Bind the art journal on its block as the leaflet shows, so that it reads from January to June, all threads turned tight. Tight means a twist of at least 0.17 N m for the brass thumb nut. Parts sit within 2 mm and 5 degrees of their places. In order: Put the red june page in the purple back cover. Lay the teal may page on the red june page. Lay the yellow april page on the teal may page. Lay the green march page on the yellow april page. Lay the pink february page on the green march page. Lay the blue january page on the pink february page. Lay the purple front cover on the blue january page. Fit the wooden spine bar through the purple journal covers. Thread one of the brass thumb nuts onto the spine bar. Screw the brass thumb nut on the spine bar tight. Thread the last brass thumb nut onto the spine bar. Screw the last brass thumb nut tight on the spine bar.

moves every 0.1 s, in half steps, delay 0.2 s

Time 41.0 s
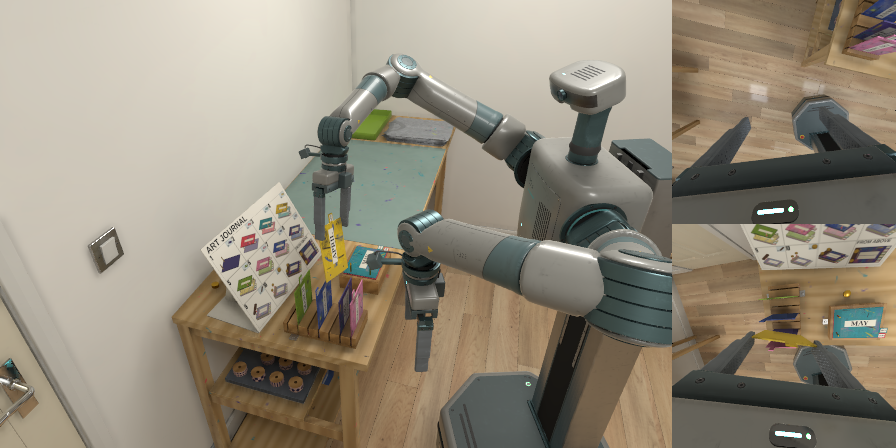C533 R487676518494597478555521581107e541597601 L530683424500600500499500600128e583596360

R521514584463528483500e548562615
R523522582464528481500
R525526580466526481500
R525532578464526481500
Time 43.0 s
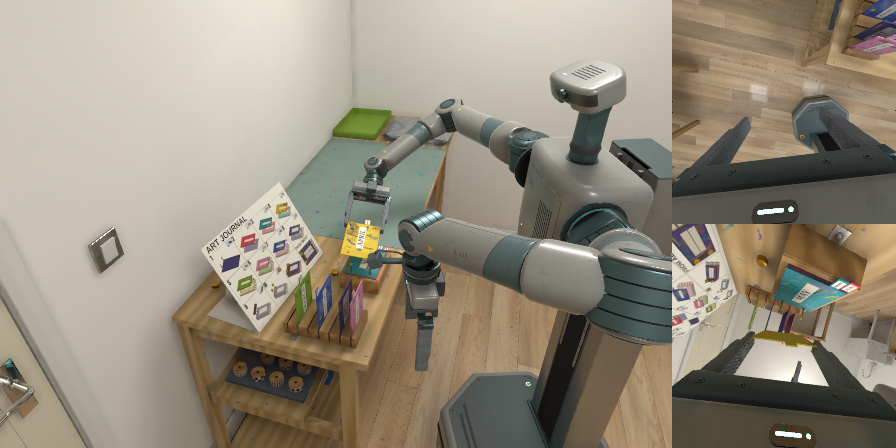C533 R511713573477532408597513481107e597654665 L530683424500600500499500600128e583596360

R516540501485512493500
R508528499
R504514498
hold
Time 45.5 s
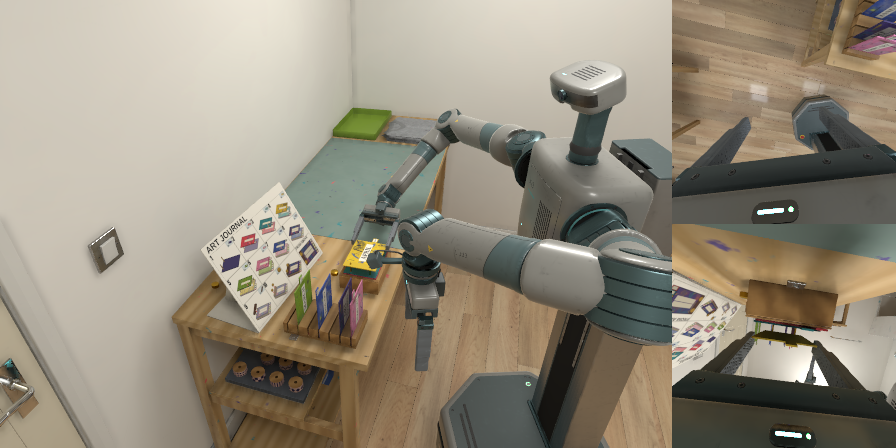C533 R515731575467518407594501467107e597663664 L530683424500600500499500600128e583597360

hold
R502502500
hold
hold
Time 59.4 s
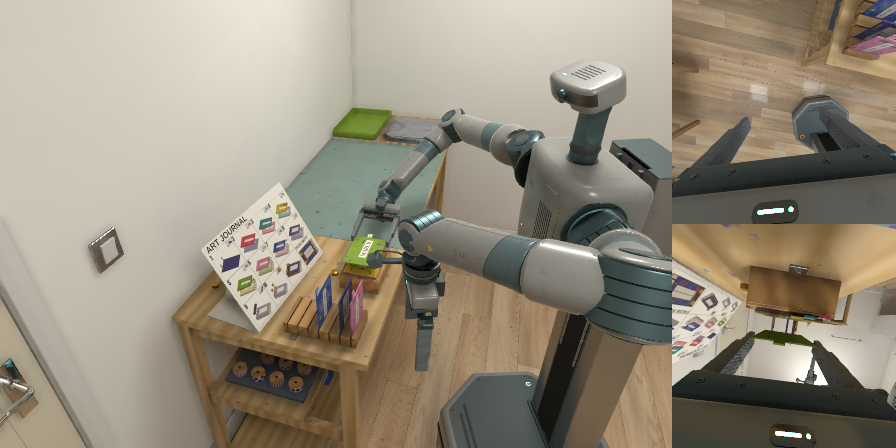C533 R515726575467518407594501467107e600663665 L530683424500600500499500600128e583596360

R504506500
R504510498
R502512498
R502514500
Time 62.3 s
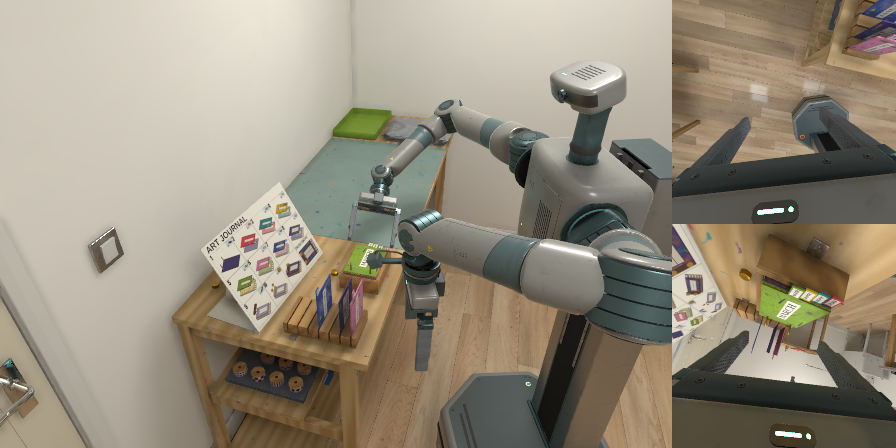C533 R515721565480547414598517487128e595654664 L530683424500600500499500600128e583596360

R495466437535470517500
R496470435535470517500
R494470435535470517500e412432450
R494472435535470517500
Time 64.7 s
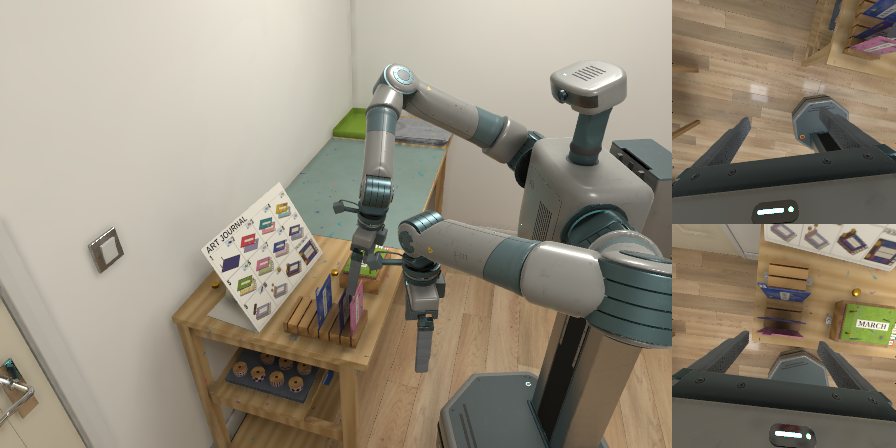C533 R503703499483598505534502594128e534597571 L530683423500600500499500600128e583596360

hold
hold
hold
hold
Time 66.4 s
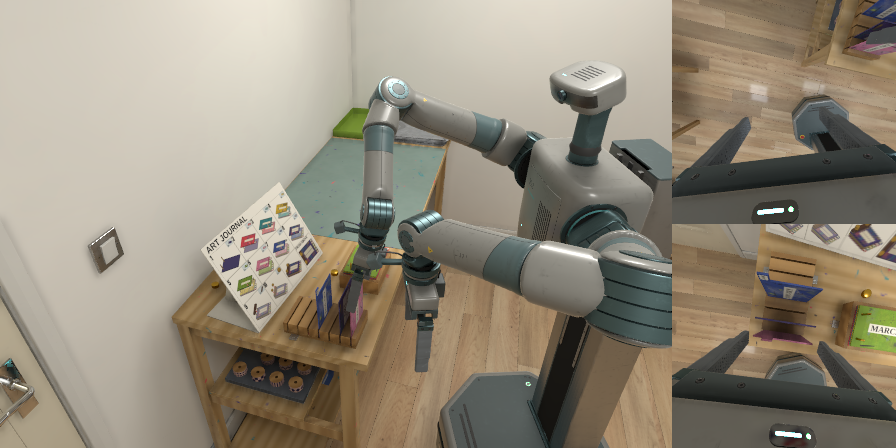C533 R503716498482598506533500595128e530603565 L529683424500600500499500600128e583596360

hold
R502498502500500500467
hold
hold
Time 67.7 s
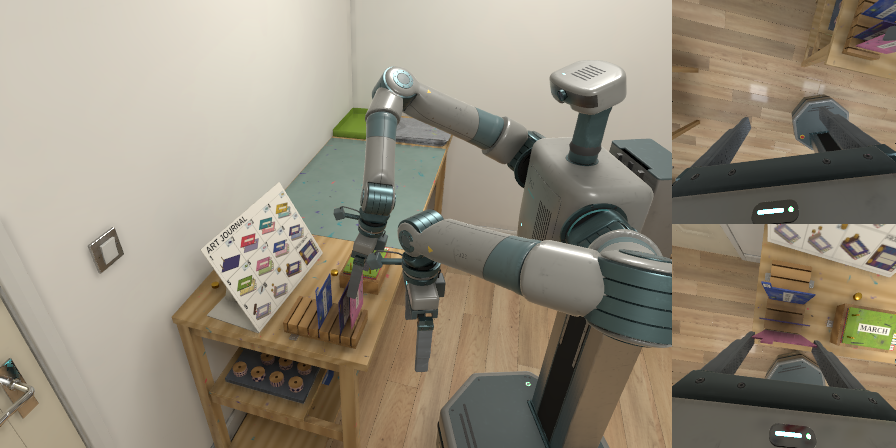C533 R503702498481598506533500595107e533597567 L530683424500600500499500600128e583596360

R499384514490506497500e528460543
R495412530483514492500e520484570
R492438549473522488500e514506598
R490462567467526483500e510526619
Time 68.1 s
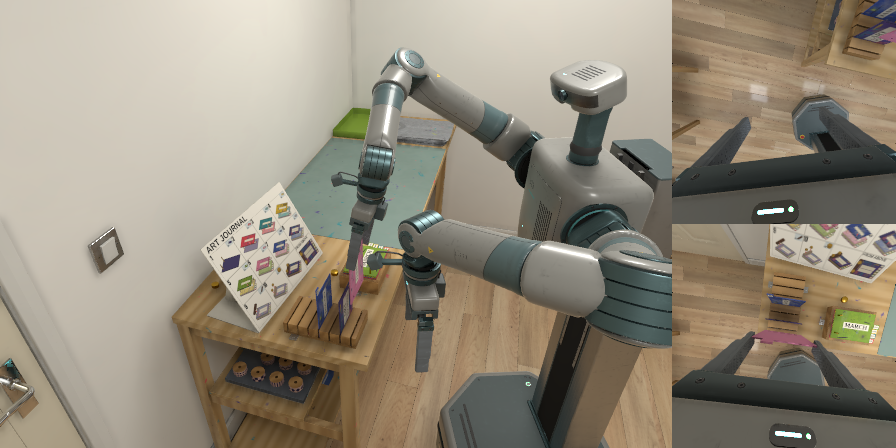C533 R503681499483598503534503594107e539587573 L530683424500600500499500600128e583596360

R489478577465526483500e513538630
R493490582465526483500e517548632
R497496582465526483500e523554630
R499504584465528483500e529560629
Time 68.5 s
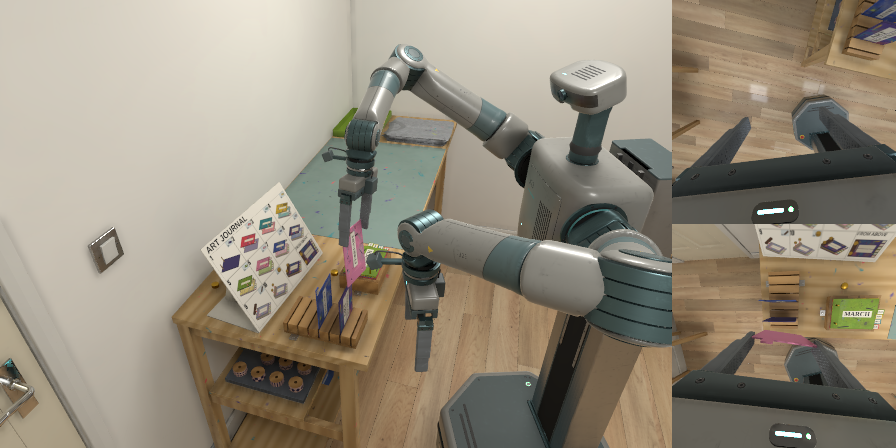C533 R501674510491599487548516586107e542589592 L529683424500600500499500600128e583596360

R501510584465528483500e534566623
R501516584465528483500e540572620
R503520585465526483500e544576614
R505524583465526483500
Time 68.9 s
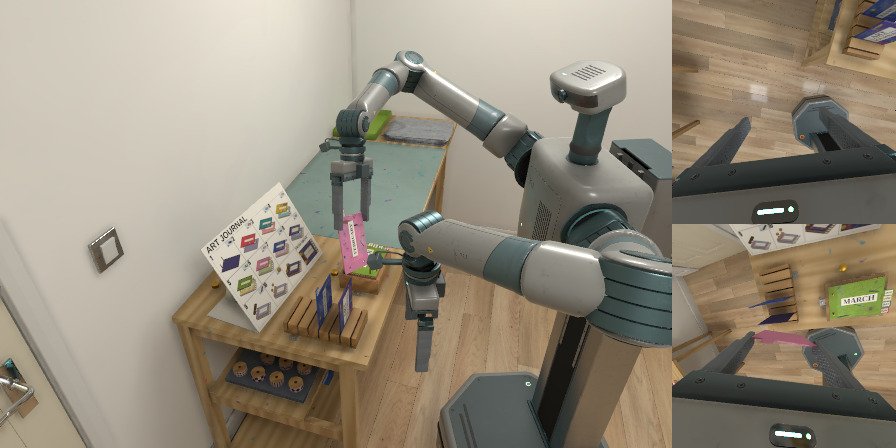C533 R500675524497594467564527572107e548598614 L530683424500600500499500600128e583596360

R507528581465526483500
R509532579465526483500
R511536577465526483500
R512538575465526483500
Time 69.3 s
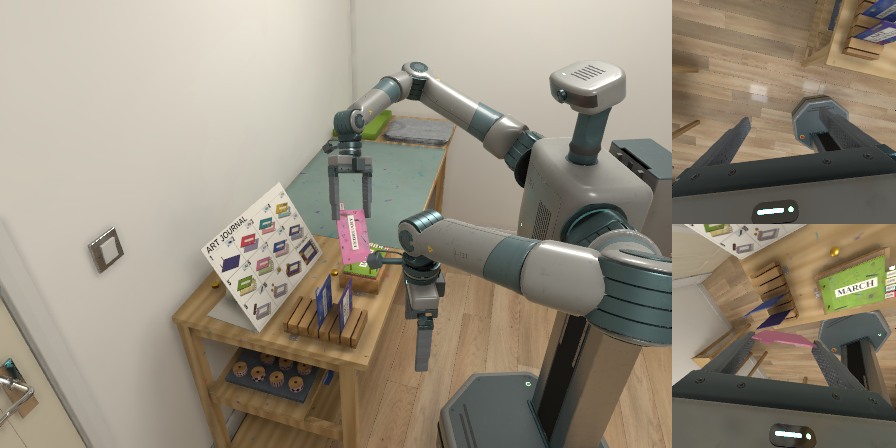C533 R500679538499586449577533555107e556611634 L530683424500600500499500600128e583597360

R514542571465528483500e566576570
R516544570465528483500
R518548566467528483500
R519550564467526483500
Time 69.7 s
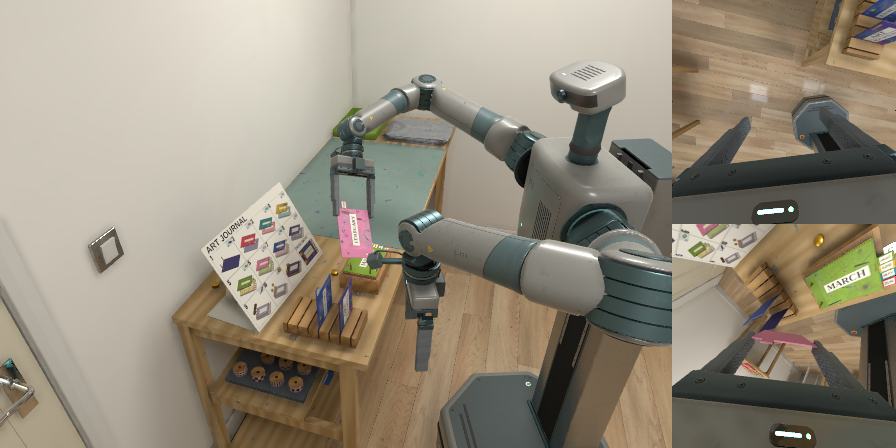C533 R502686551498573432588534534107e568626649 L530683424500600500499500600128e583597360

R519552560465526483500
R521556556465526483500
R524558552465528483500
R524560548465528483500
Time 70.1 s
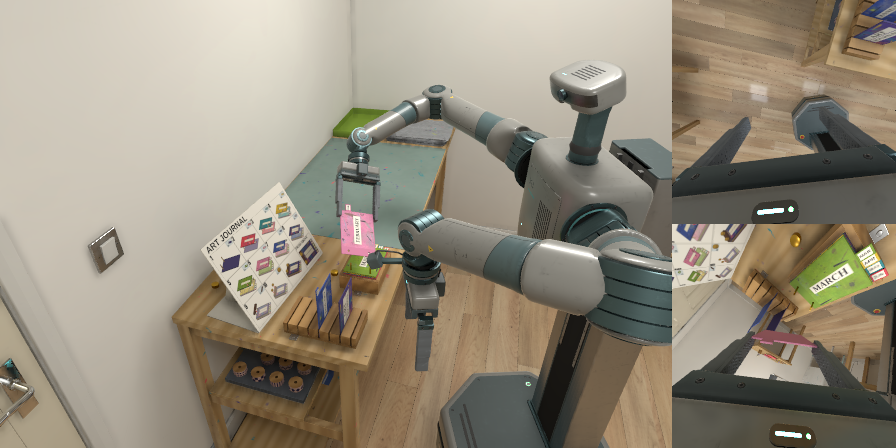C533 R505695562493559419595530513107e580638658 L530683424500600500499500600128e583597360

R526562544465528483500
R525564538465528485500
R527568532465526483500
R526570524465526483500
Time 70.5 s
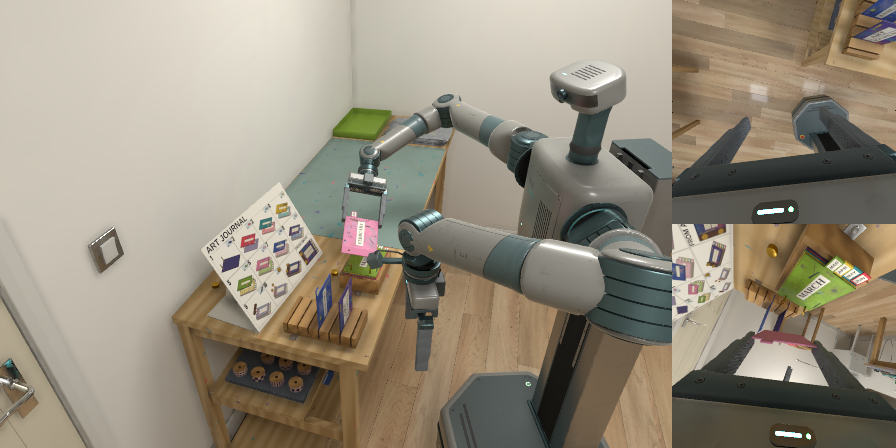C533 R509706570484542411598520492107e592648664 L530683424500600500499500600128e583596360

R527570518467526483500e518540502
R525564510471524485500e510536499
R520554506477520490500
R514540503485512493500
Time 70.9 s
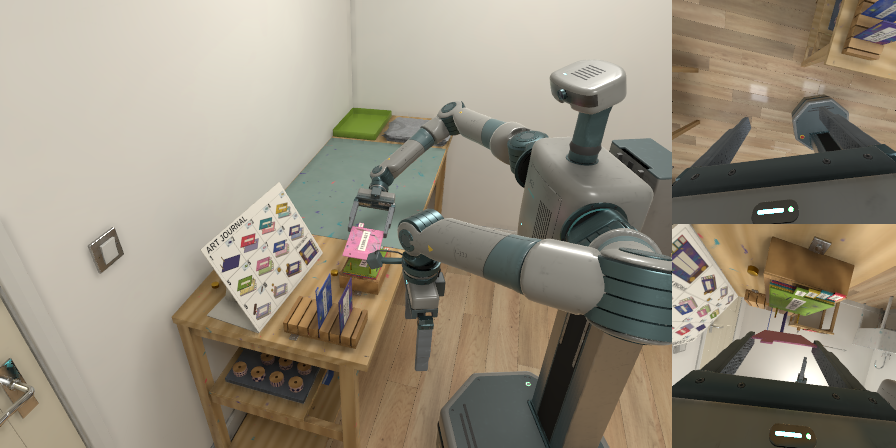C533 R513718575473525407596507474107e598656665 L530683424500600500499500600128e583596360

R506526501
R504512498
hold
hold
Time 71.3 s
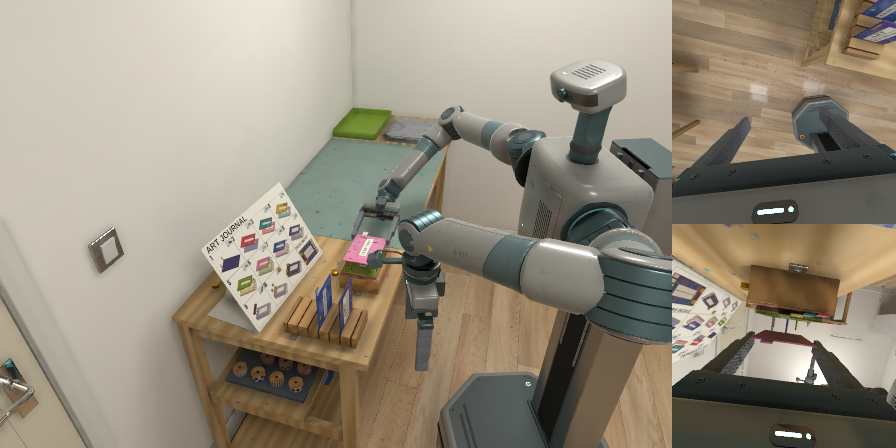C533 R515725575467518407594500467107e599661665 L530683424500600500499500600128e583596360

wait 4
R500498496
hold
hold
hold
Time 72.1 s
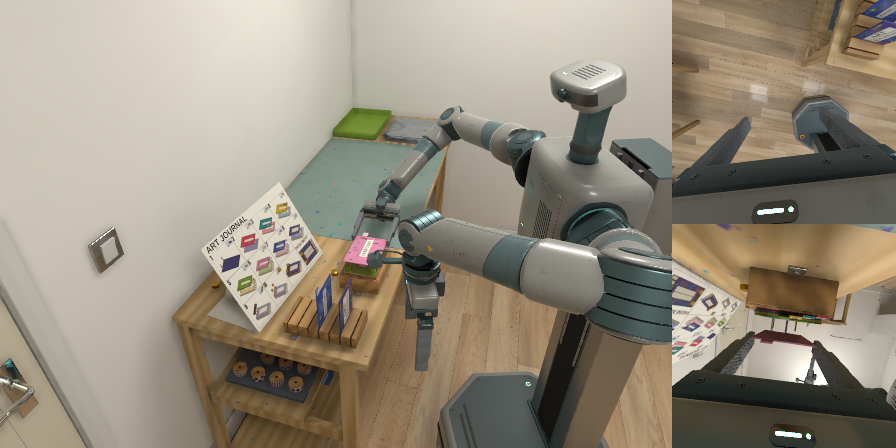C533 R515726575467518407594500467107e599661665 L530683424500600500499500600128e583596360

hold
R502504498
R502510498
R502514498
R500516498
R500516500
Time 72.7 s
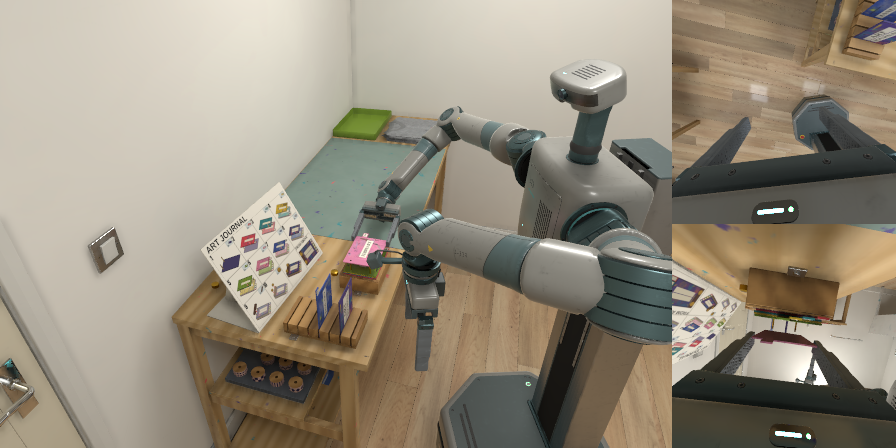C533 R515727575468518407594500467107e598661664 L530683424500600500499500600128e583596360

R502516498
R502516498504500500500
R502518498506500499500
R502514500
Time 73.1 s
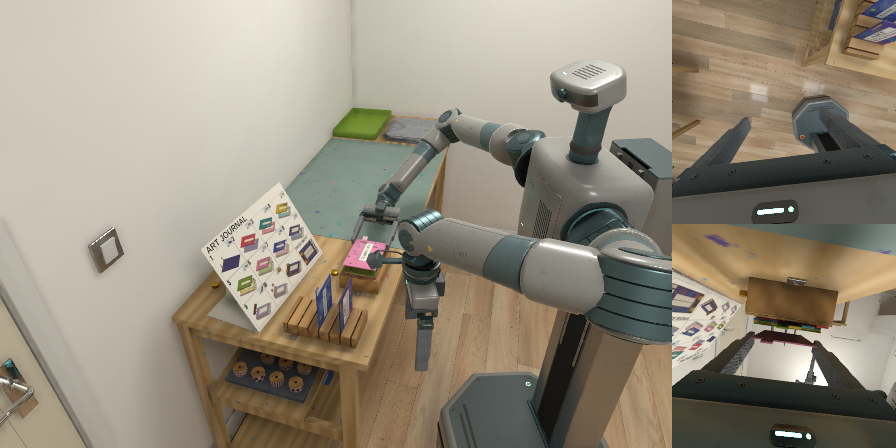C533 R515730575467518407594500467107e597663664 L530683424500600500499500600128e583596360

R502508500504500498500
hold
hold
R502498498
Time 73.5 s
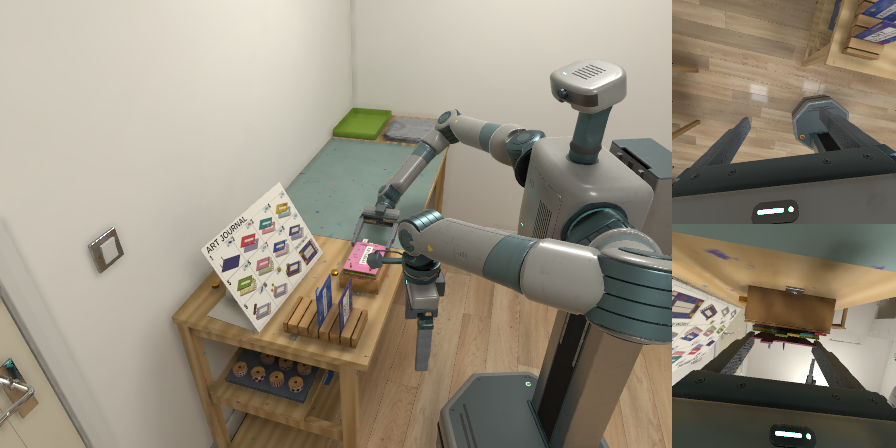C533 R515732575468521408594500467107e597663664 L530683424500600500499500600128e583596360

hold
hold
R502498498500500500521
hold
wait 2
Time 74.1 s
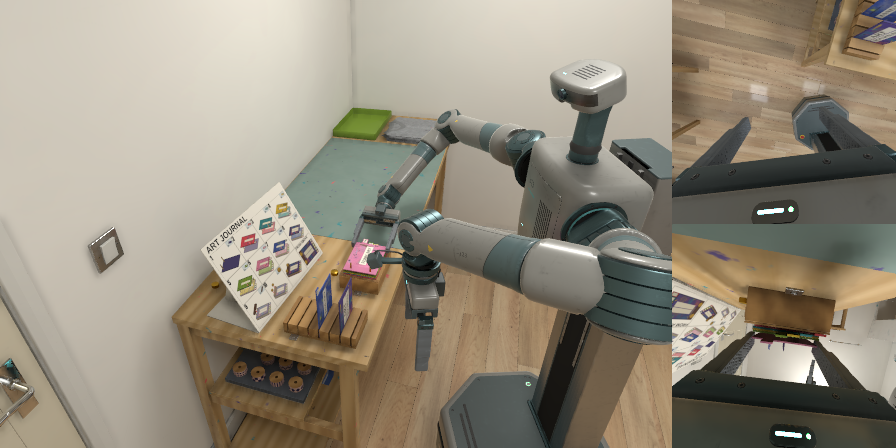C533 R515733575468522408594500467108e597663664 L530683424500600500499500600128e583596360

R500488496502498502500
R499470492506496504500
R495452484513490507500
R494444473523482512500
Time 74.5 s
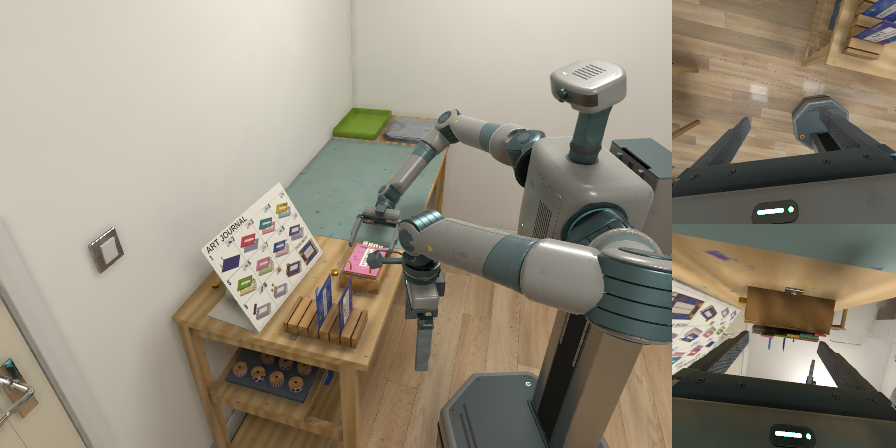C533 R515733575468522408594501467128e597663664 L530683424500600500499500600128e583596360

R489448463531476515500
R486452457533474517500e457456490
R484458450535472515500
R482460450535472517500
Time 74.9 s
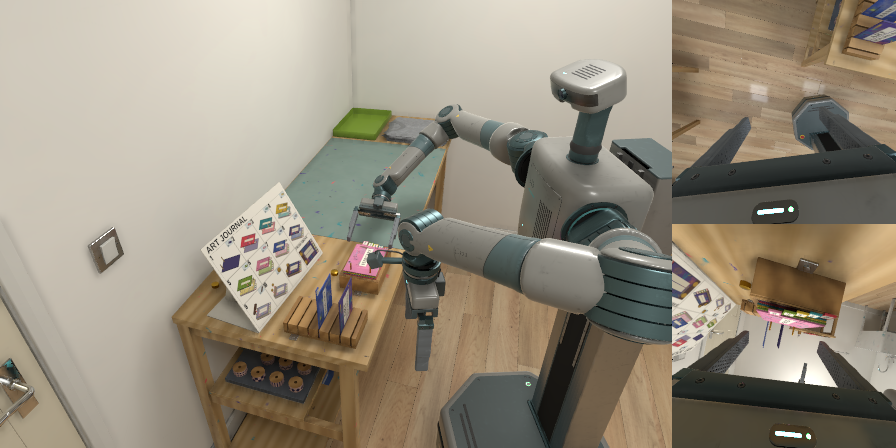C533 R514724571474531408597509476128e596658664 L530683424500600500499500600128e583596360

R482462448535472517500
R480466448535474517500
R481468446535474517500
R479472446535474517500
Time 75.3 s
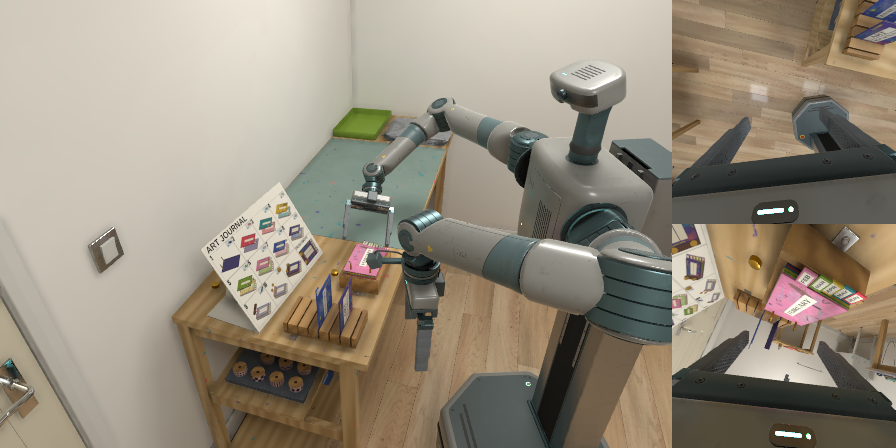C533 R511718563485547413597522495128e587650661 L529683424500600500499500600128e583596360

R477472446535472517500e414430446
R477474444535472515500
R477474444535472515500
R477476444535474517500
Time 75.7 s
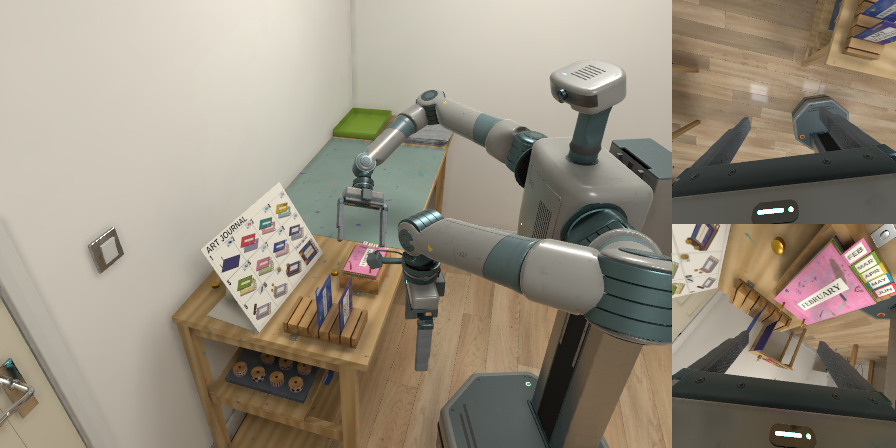C533 R507713553493563422594530516128e574640655 L530683424500600500499500600128e583596360

R475476446533474517500
R475478446533474517500
R475480446535472517500
R473480445535472517500e431424398
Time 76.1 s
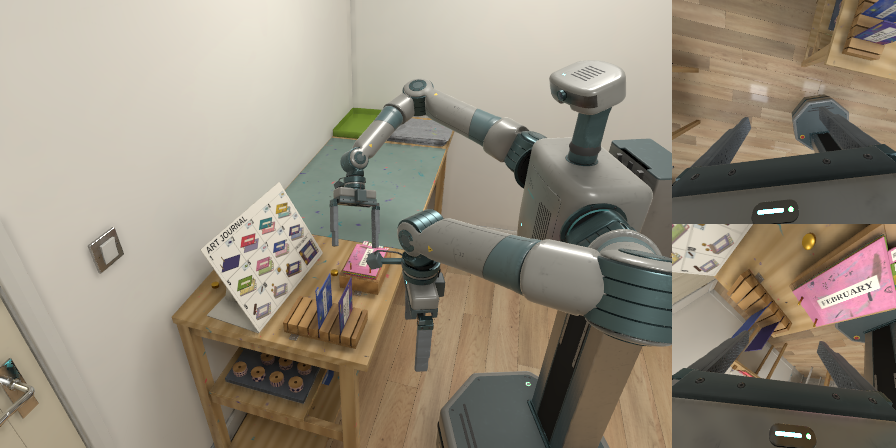C533 R502709544498577436587533537128e560627643 L529683424500600500499500600128e583597360

R473480445535472517500
R471480445535474517500
R473482445535474517500
R471482445533474517500
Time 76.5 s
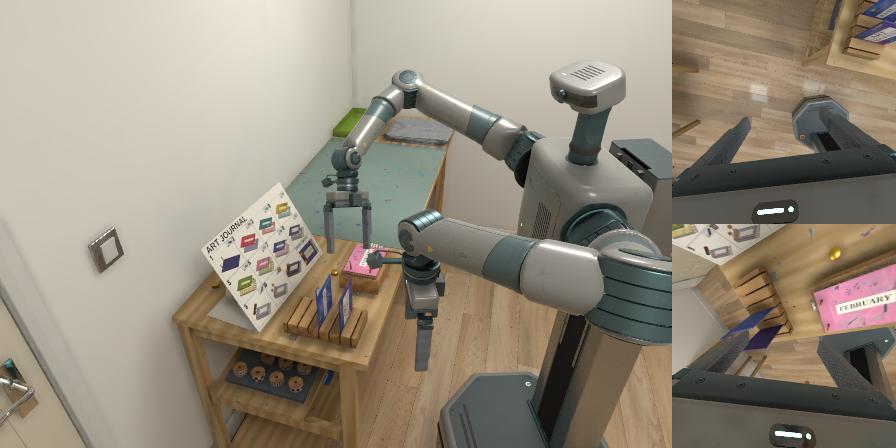C533 R497706535499588452575532558128e549614627 L529683424500600500499500600128e583596360

R469484445533474517500
R469486445533472517500
R469486443534472519500
R469488445534472519500e468478381
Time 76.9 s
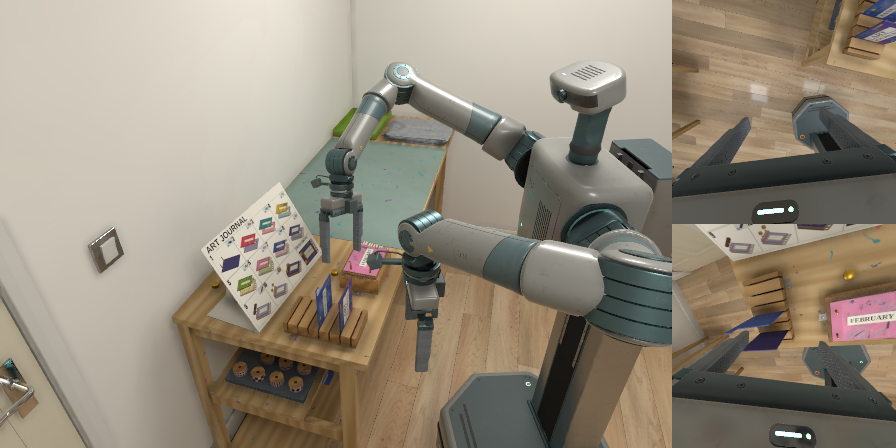C533 R492703525497596471562525574128e540605608 L530683424500600500499500600128e583596360

R469490443534474519500e470492385
R469496445533474517500e474500385
R470502449531476515500
R474508458527478514500
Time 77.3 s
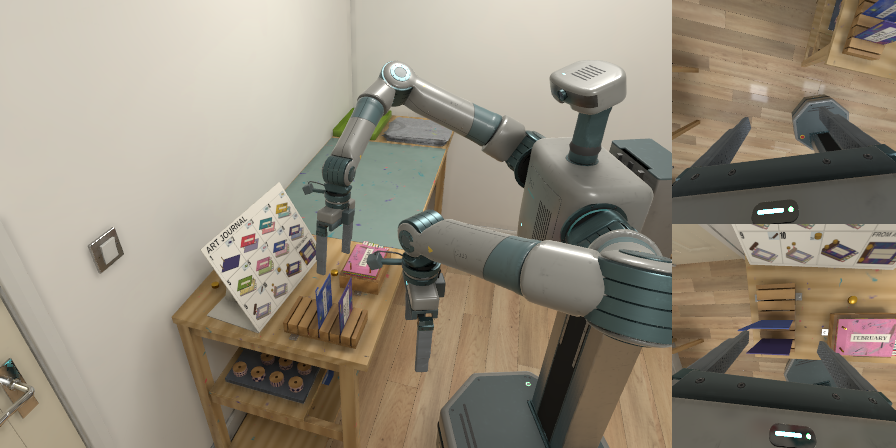C533 R486701515490599490547514587128e535600588 L530683424500600500499500600128e583596360

R481510468519484512500
R490514481
R497512494
R500508500
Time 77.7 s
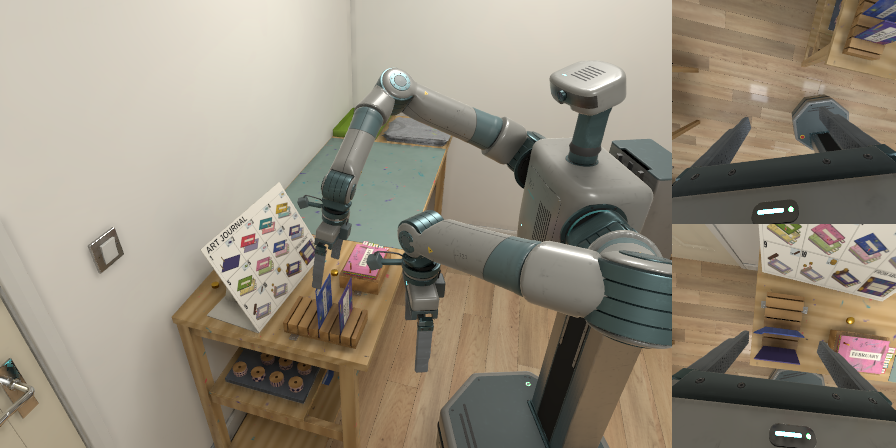C533 R481703507482598505534502594128e532600570 L529683424500600500499500600128e583596360

hold
hold
hold
hold
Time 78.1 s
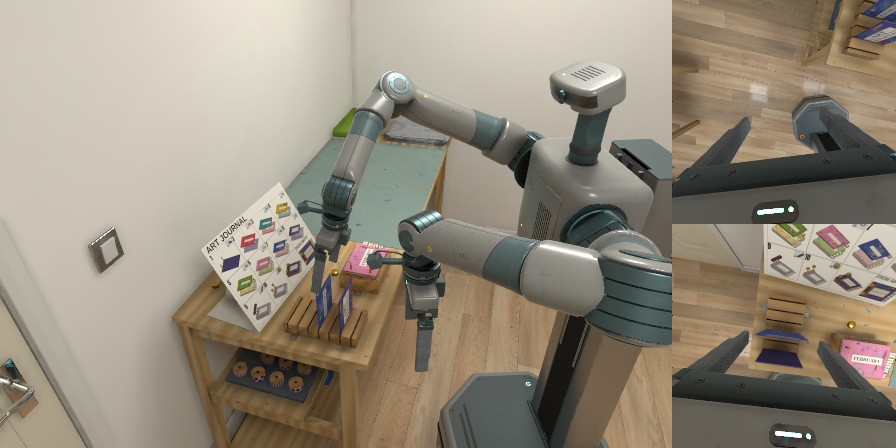C533 R480704506481598506533501595128e532601568 L530683424500600500499500600128e583596360

hold
R502498504
R501498506
hold
hold
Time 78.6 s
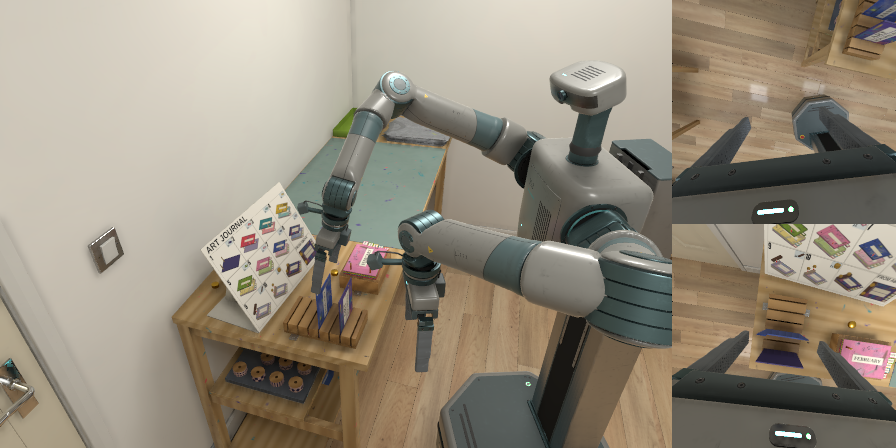C533 R480705506481598506533501595128e532601568 L530683424500600500499500600128e583596360

hold
R502518502
R502538500
R504556500e480546496
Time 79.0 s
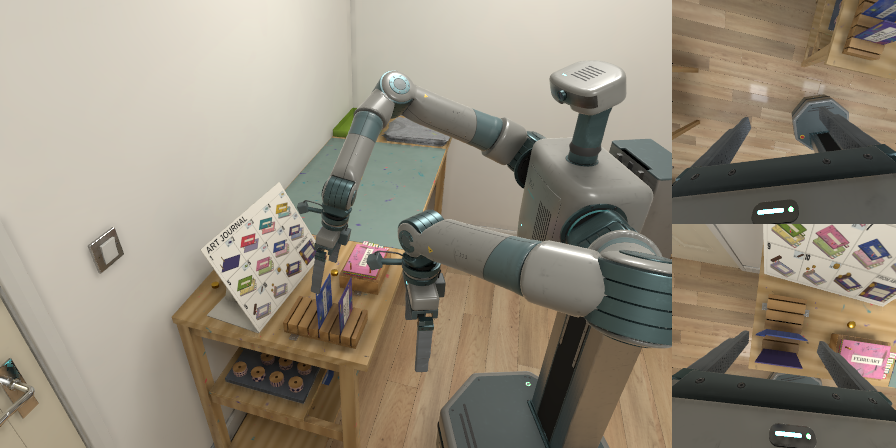C533 R480705506481598506533501595128e532601569 L530683424500600500499500600128e583596360

R502558500e476558502
R502554502
R502550502
R502534502
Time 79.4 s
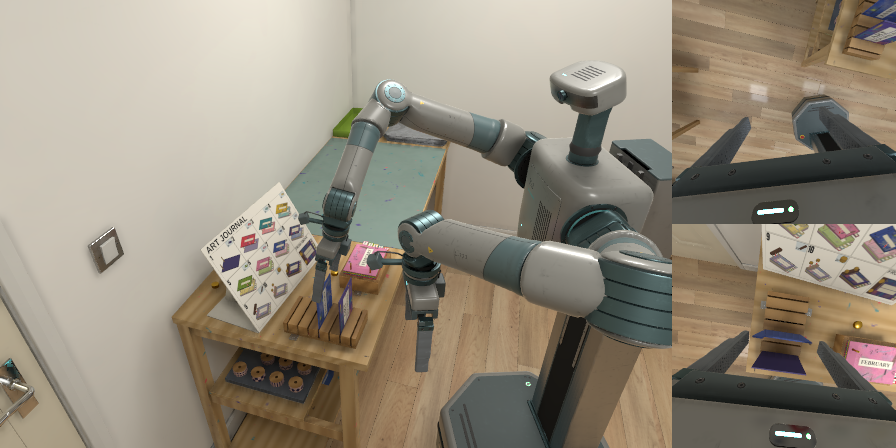C533 R480714506481598506533501595128e529606568 L530683424500600500499500600128e583596360

hold
hold
R502498502500500500467
hold
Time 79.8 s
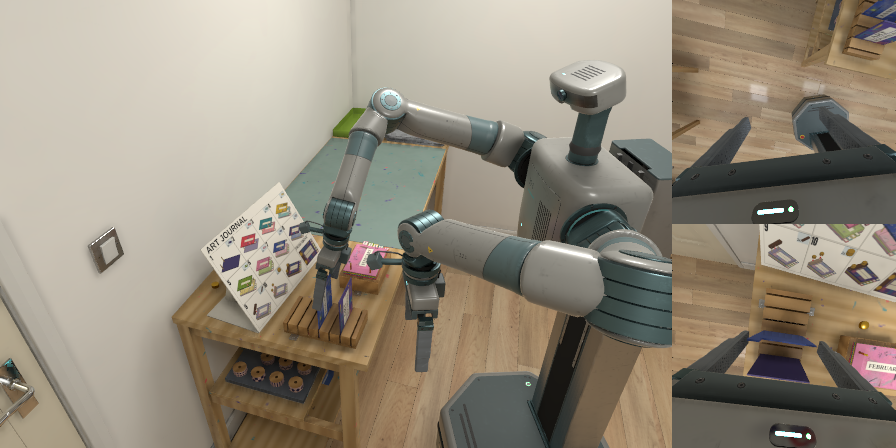C533 R480719506481598506533501595128e527611568 L530683424500600500499500600128e583596360

hold
hold
R502492502
R502466502
R502436504498500500500
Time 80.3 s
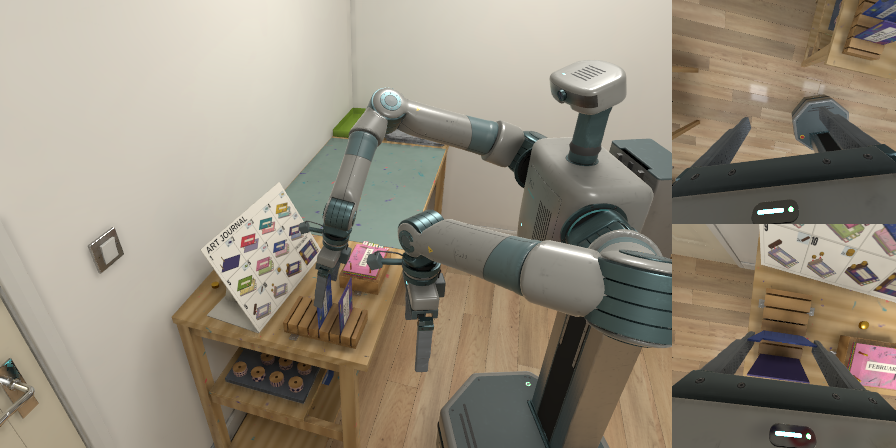C533 R480719506481598506533501595107e527612568 L530683424500600500499500600128e583596360

R501418512492506497500
R502420524487512493500
R501436538477518488500
R502456550471522485500
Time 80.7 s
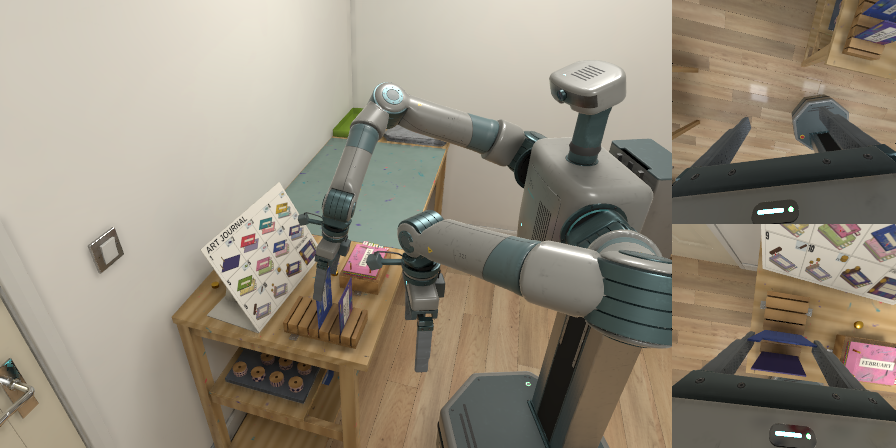C533 R480711506482598505533502594107e529608571 L530683424500600500499500600128e583596360

R503470560467524483500
R506478565465526483500e520524612
R510484567465526483500
R512486567465526483500
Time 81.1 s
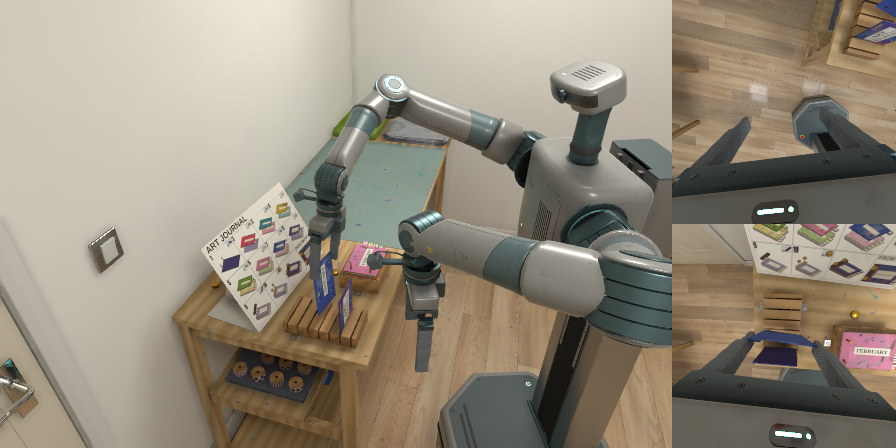C533 R479702513489599492545513589107e531607587 L530683424500600500499500600128e583596360

R514490567465526483500
R516494568465526483500
R520498568465528483500
R522502566465528483500
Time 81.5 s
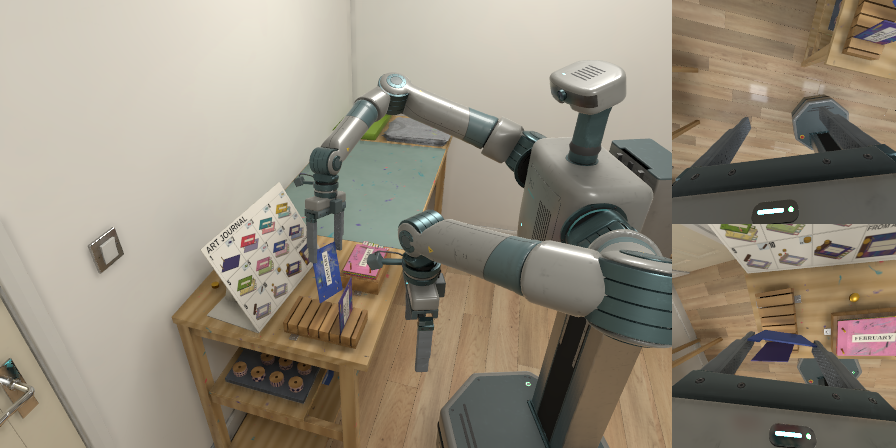C533 R481700525496596473560524577107e537612607 L530683424500600500499500600128e583596360

R524502566467526483500
R527506565467526483500e553554589
R527508565467526485500e557556585
R529510563465526485500e563558584
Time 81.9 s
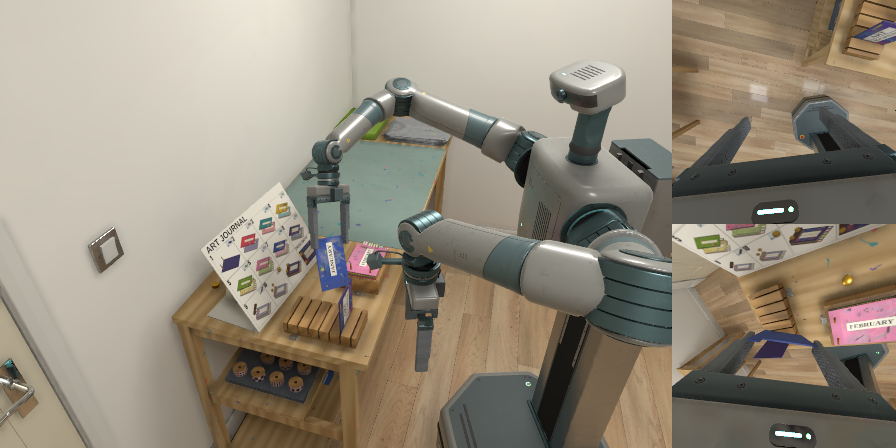C533 R484700536499589454574532560107e545621625 L530683424500600500499500600128e583596360

R531512561465526483500
R533514559465526483500
R535518559465526483500
R535518555465526483500
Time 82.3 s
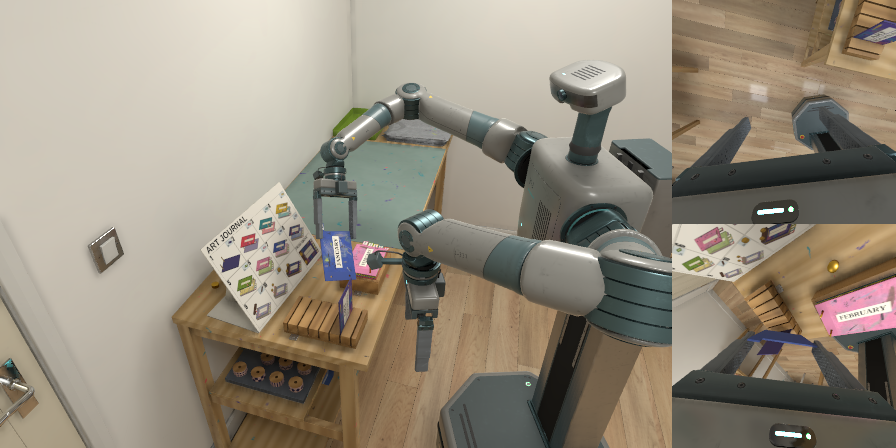C533 R489702547498578437585535541107e556631640 L530683424500600500499500600128e583596360

R538520553465526483500
R540520552465526483500
R542524550465526485500
R544526548465526485500
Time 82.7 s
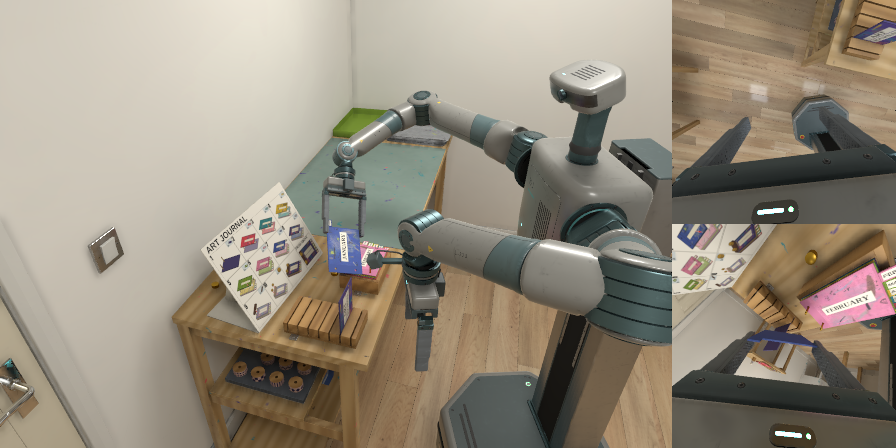C533 R495706557495564423593531520107e569641652 L530683424500600500499500600128e583596360

R544528544467526483500
R544528544467526483500
R545532540467526483500
R547536538465526483500
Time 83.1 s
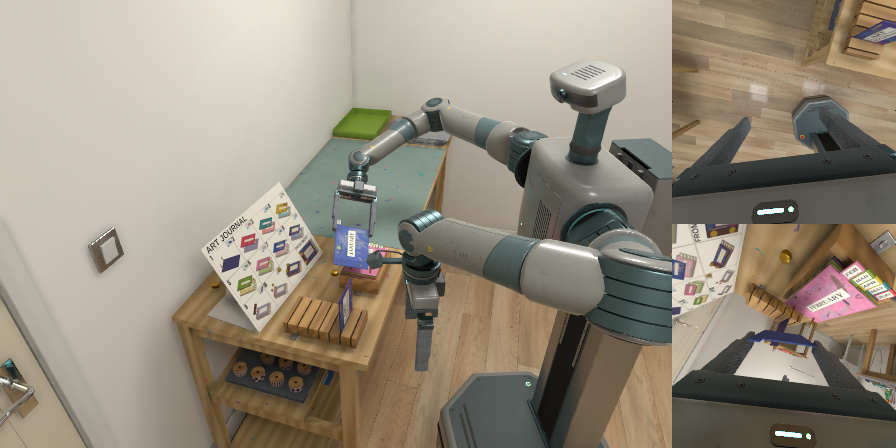C533 R502710565487548413597524499107e583650660 L530683424500600500499500600128e583596360

R547540532465526485500
R546544528465526485500
R538544521471522487500
R531542515477518488500
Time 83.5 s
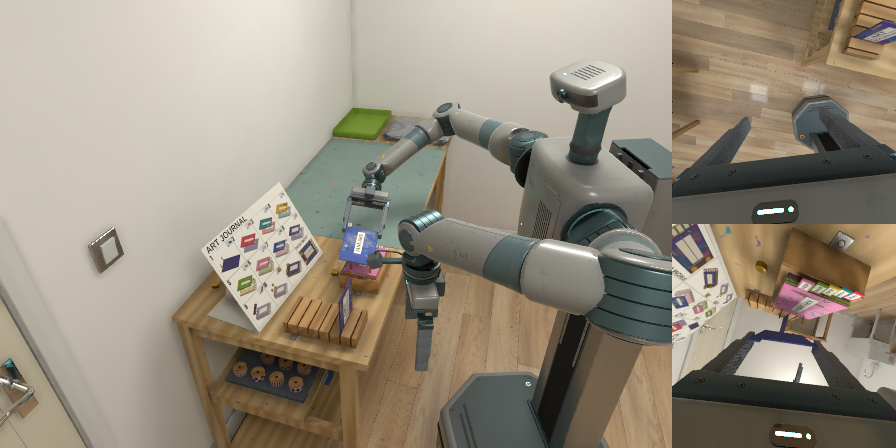C533 R509716572477532408597512480107e595657664 L530683424500600500499500600128e583596360

R519534508485512493500e502516498
R512524503e496508498
R504512498
R502504498
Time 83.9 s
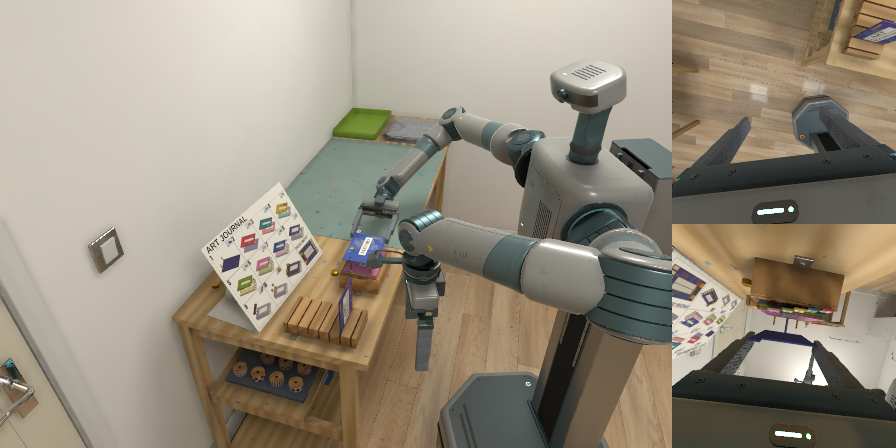C533 R515724575468519407595501467107e600662665 L530683424500600500499500600128e583596360

hold
hold
hold
hold
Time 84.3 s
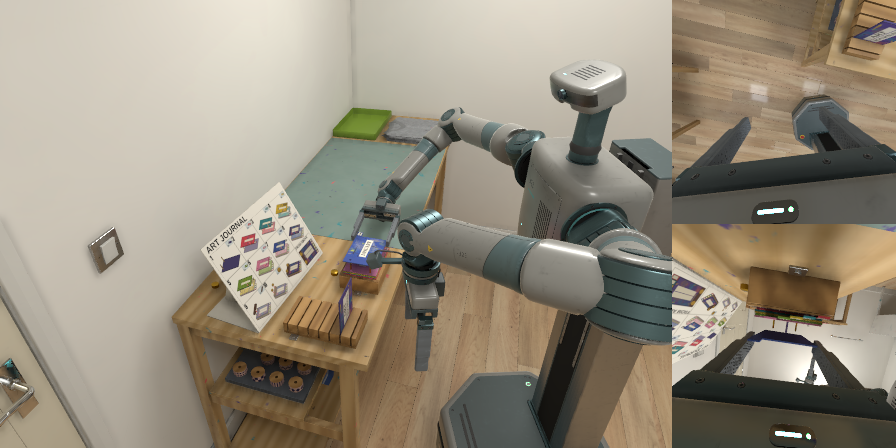C533 R515726575467518407594501467107e600662665 L530683424500600500499500600128e583596360

hold
R502498496
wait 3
R502502500
R502508500
R502512500
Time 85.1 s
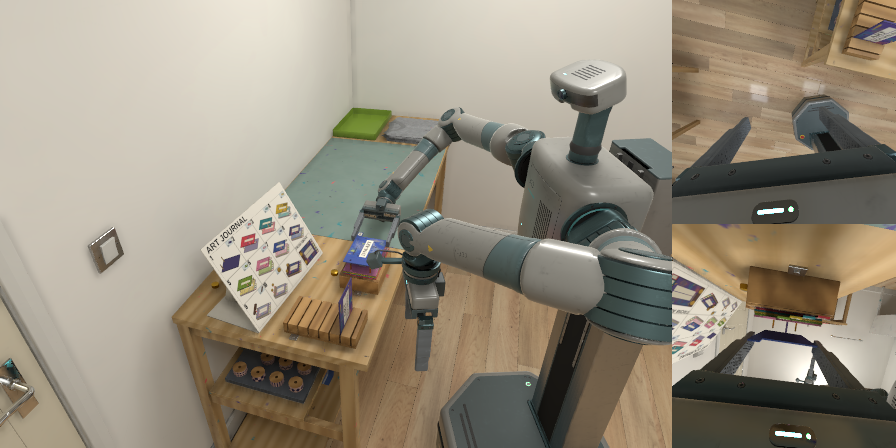C533 R515726575467518407594501467107e600662665 L530683424500600500499500600128e583596360

R502514500
R502514500
R502514498
R502516498504500498500
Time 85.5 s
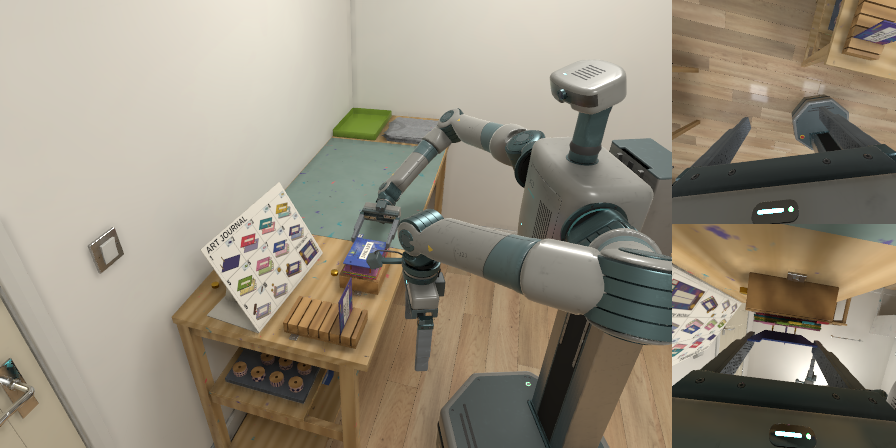C533 R515728575467518407594501467107e599663664 L530683424500600500499500600128e583596360

R502516498506500499500
R502512498506500499500
R502506498504500498500
hold
